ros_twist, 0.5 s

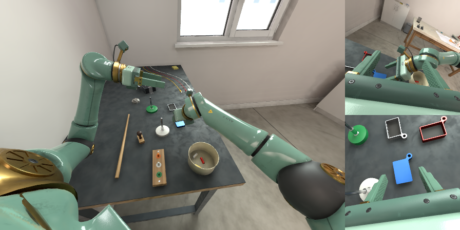R 597 248 57, 39 46 -80, 76 -65 -1, 71. L 526 314 265, 65 -71 -27, -69 -70 20, 95. Camera 217 48 449, 63 42 -65, 56 -83 0

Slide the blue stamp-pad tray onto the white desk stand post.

right_twist: {linear: {x: 0.007, y: 0.014, z: -0.066}, angular: {x: -0.01, y: 0.01, z: 0.03}}
right_gripper: {position: 0.071}
left_twist: {linear: {x: 0.000, y: 0.000, z: 0.000}, angular: {x: 0.00, y: 0.00, z: 0.00}}
left_gripper: {position: 0.095}
